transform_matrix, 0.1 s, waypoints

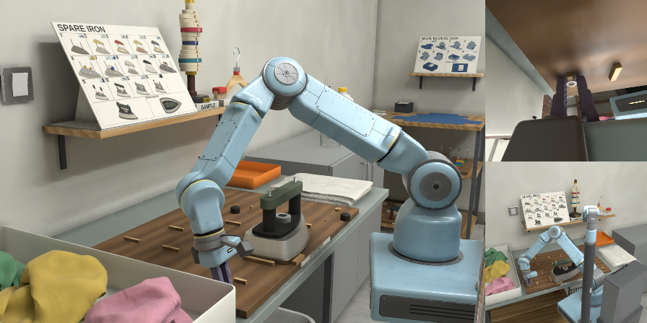R 478 270 36, -26 7 -96, -28 -96 1, 15. Base. Camera 223 1192 513, 22 -95 -22, -97 -23 0
matrix: 0.925 -0.277 -0.261 0.478 -0.269 -0.961 0.068 0.270 -0.269 0.007 -0.963 0.036; gripper: 0.015
base: 0.000 0.000 0.000

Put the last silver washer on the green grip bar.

matrix: 0.925 -0.277 -0.261 0.478 -0.269 -0.961 0.068 0.270 -0.269 0.007 -0.963 0.052; gripper: 0.010
